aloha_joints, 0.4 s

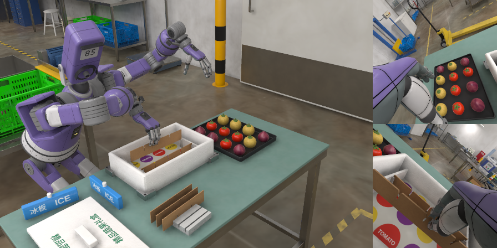R joints 143 11 -100 124 65 -99 121, 445 35 111, 11 -5 -99, 98 -17 12, 0, tips 16 41 124, 21 53 125, 4 51 125, -13 49 121. L joints 134 76 -56 101 85 -99 23, 480 392 302, 0 0 -100, -100 0 0, 96, tips 15 12 123, 21 -106 124, 4 -106 125, -13 -107 122. Torso joints 300. Base. Camera 1219 -1127 905, -42 79 -46, 89 45 -4
[2.341, 1.328, -0.970, 1.763, 1.487, -1.724, 0.395, 1.00, 0.015, 0.012, 0.123, 0.021, -0.106, 0.124, 0.004, -0.106, 0.125, -0.013, -0.107, 0.122, 2.501, 0.200, -1.746, 2.165, 1.137, -1.725, 2.108, 0.00, 0.016, 0.041, 0.124, 0.021, 0.053, 0.125, 0.004, 0.051, 0.125, -0.013, 0.049, 0.121, 0.300, 0.000, 0.000, 0.000]

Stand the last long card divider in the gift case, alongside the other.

[2.341, 1.328, -0.970, 1.763, 1.487, -1.724, 0.395, 1.00, 0.015, 0.012, 0.123, 0.021, -0.106, 0.124, 0.004, -0.106, 0.125, -0.013, -0.107, 0.122, 2.481, 0.214, -1.762, 2.196, 1.096, -1.718, 2.143, 0.00, 0.017, 0.073, 0.107, 0.019, 0.032, 0.115, 0.004, 0.044, 0.121, -0.012, 0.045, 0.119, 0.300, 0.000, 0.000, 0.000]
